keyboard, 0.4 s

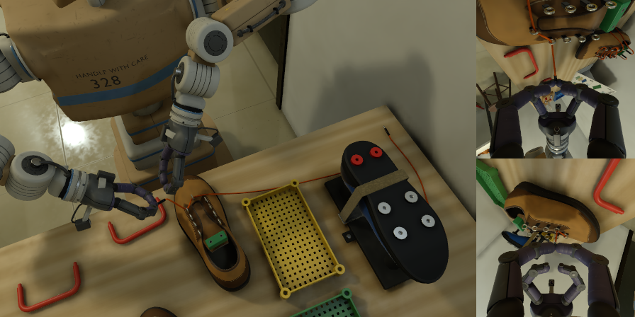R -206 664 256, 76 65 1, -43 50 75, 0, tips 0 -9 131, 0 7 131. L -186 640 282, -36 68 -64, 43 -49 -76, 14, tips 0 15 130, 0 -15 131. Base. Camera 794, -5 88 48, 100 5 0

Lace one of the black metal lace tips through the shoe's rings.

L> a1 f2 s2 k1
